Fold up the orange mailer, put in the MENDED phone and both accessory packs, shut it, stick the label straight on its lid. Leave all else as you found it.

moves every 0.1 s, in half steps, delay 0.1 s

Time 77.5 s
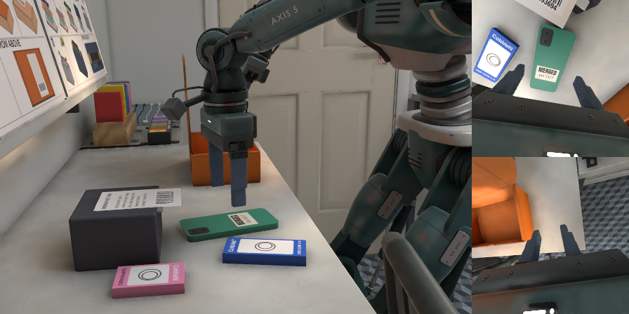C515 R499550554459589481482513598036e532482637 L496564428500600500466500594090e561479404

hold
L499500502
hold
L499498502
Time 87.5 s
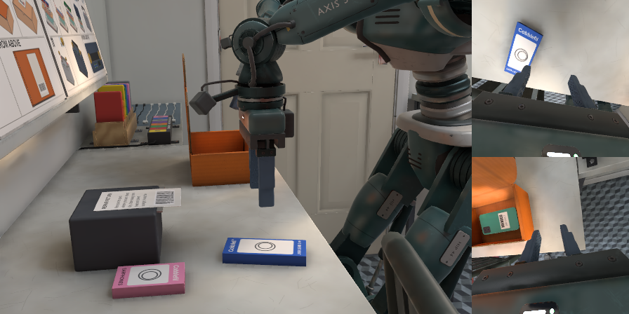C515 R499550554459589481482513598036e532482637 L508561416500600500492500600069e575478396

L500514413497536501500
L499510444498522499500
hold
L500500500500502500500
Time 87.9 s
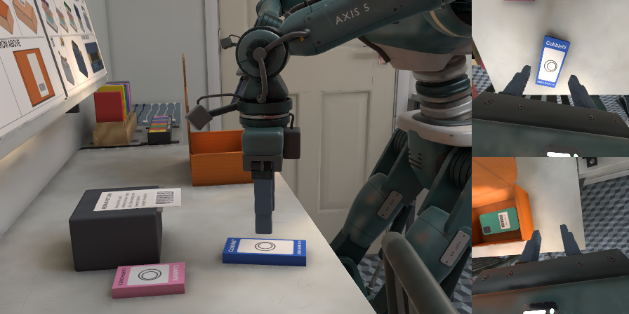C515 R499550554459589481482513598036e532482637 L509563402500600500512500599069e578481395

hold
hold
L499520502
L499540502500502500500e487508505
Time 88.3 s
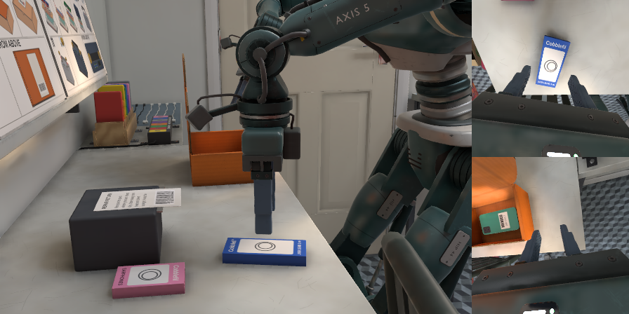C515 R499550554459589481482513598036e532482637 L509564402500600500513500599069e578481395

L502548501e481510506
L502542501
L502536501
L500530500
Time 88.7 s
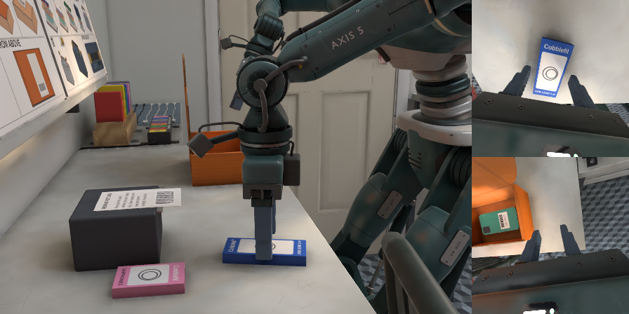C515 R499550554459589481482513598036e532482637 L509574402500600500514500599069e575484396

L500520500
hold
hold
L500500500500500500477
hold
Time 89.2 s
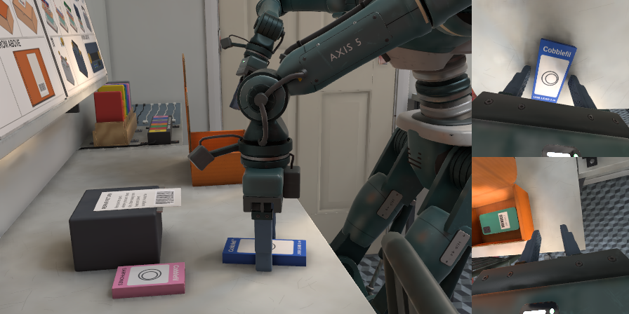C515 R499550554459589481482513598036e532482637 L509576402500600500514500599069e574485396

hold
hold
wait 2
L500496500500500500496
L500482500
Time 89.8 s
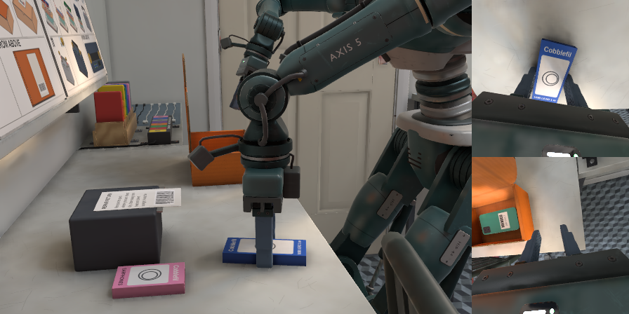C515 R499550554459589481482513598036e532482637 L509576402500600500514500599049e574485396

L500464500
L500456500
L500458500
L498474499
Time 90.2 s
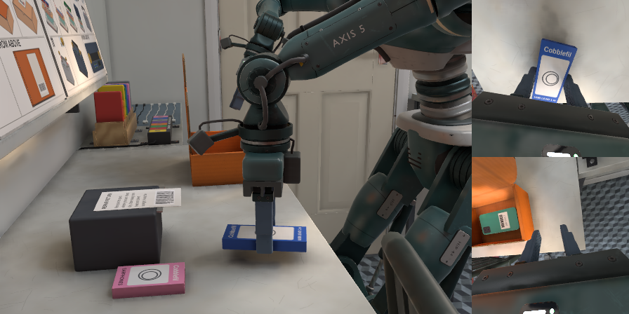C515 R499550554459589481482513598036e532482637 L509569402500600500514500599049e577482395

L500492500
hold
hold
L495492542500496500500
